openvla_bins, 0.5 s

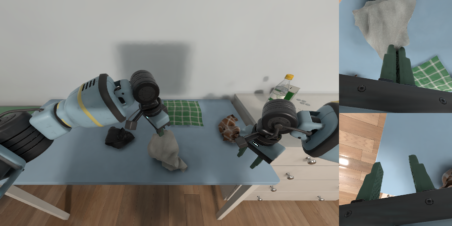R 281 167 464, 0 77 64, -51 -55 66, 41. L -36 73 491, 15 69 71, -60 -50 62, 2. Base. Head 0 40. Camera 1339, 0 -77 -64

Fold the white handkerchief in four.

128 128 128 128 128 128 96 143 72 103 142 187 138 0 128 128 128 128 128
